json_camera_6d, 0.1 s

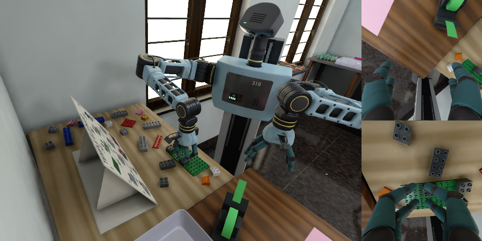R 16 143 828, -5 84 54, -54 -48 69, 13, tips 18 -16 130, 19 12 130, -19 14 130, -19 -13 130. L 283 126 660, -8 84 53, -96 -20 17, 112, tips 19 66 131, 19 -66 131, -19 -66 131, -19 66 131. Base. Camera 624, 8 -84 -53
{"right": {"position": [0.016, 0.143, 0.828], "rotation": [-0.838, 0.262, -0.479, -0.544, -0.481, 0.688], "gripper": 0.013, "thumb": [0.018, -0.016, 0.130], "index": [0.019, 0.012, 0.130], "middle": [-0.019, 0.014, 0.130], "ring": [-0.019, -0.013, 0.130]}, "left": {"position": [0.283, 0.126, 0.660], "rotation": [-0.251, 0.501, -0.828, -0.965, -0.197, 0.174], "gripper": 0.112, "thumb": [0.019, 0.066, 0.131], "index": [0.019, -0.066, 0.131], "middle": [-0.019, -0.066, 0.131], "ring": [-0.019, 0.066, 0.131]}, "base": [0.000, 0.000, 0.000]}

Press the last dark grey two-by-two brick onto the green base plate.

{"right": {"position": [-0.014, 0.162, 0.780], "rotation": [-0.936, 0.234, -0.263, -0.350, -0.521, 0.779], "gripper": 0.050, "thumb": [0.018, -0.032, 0.131], "index": [0.019, 0.033, 0.132], "middle": [-0.019, 0.033, 0.131], "ring": [-0.019, -0.032, 0.131]}, "left": {"position": [0.283, 0.126, 0.660], "rotation": [-0.251, 0.501, -0.828, -0.965, -0.198, 0.173], "gripper": 0.112, "thumb": [0.019, 0.066, 0.131], "index": [0.019, -0.066, 0.131], "middle": [-0.019, -0.066, 0.131], "ring": [-0.019, 0.066, 0.131]}, "base": [0.000, 0.000, 0.000]}
